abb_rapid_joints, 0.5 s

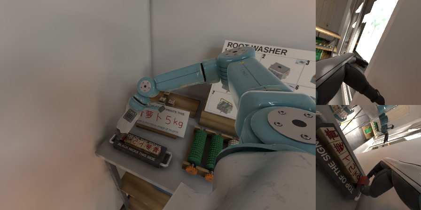R joints 86 69 -103 102 124 -40 -104, 464 -269 69, 44 10 -89, -24 97 0, 14, tips 15 25 124, 15 64 125, 7 45 62. L joints -29 5 -20 130 97 68 -31, 345 297 83, 92 16 -35, 12 -98 -16, 96, tips 15 12 123, 21 -106 124, 4 -106 125. Torso joints 344. Base. Head -50 41. Camera 110 -65 549, 48 -59 -65, -77 -64 0
T_ROB_R: MoveAbsJ [85.9,68.6,-103.2,101.5,124.0,-39.5,-104.3], vmax, fine, tool0;
T_ROB_R: g_MoveTo 14.1;
T_ROB_R: Set_thumb [15.2,25.3,124.3];
T_ROB_R: Set_index [15.0,64.3,125.3];
T_ROB_R: Set_middle [6.9,44.5,62.4];
T_ROB_L: MoveAbsJ [-28.6,4.9,-20.1,130.3,97.0,67.7,-31.5], vmax, fine, tool0;
T_ROB_L: g_MoveTo 96.0;
T_ROB_L: Set_thumb [15.1,11.9,123.1];
T_ROB_L: Set_index [21.2,-105.6,124.3];
T_ROB_L: Set_middle [4.1,-106.2,125.3];
Set_torso [344.0];
Set_base [0.0,0.0,0.0];
Set_head [-50.4,40.6];

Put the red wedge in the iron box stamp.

T_ROB_R: MoveAbsJ [84.1,68.5,-103.0,100.8,124.7,-39.0,-106.5], vmax, fine, tool0;
T_ROB_R: g_MoveTo 0.0;
T_ROB_R: Set_thumb [17.0,45.7,118.4];
T_ROB_R: Set_index [17.9,45.1,118.9];
T_ROB_R: Set_middle [6.9,44.6,62.3];
Set_base [-0.1,0.0,0.0];
Set_head [-50.3,40.6];
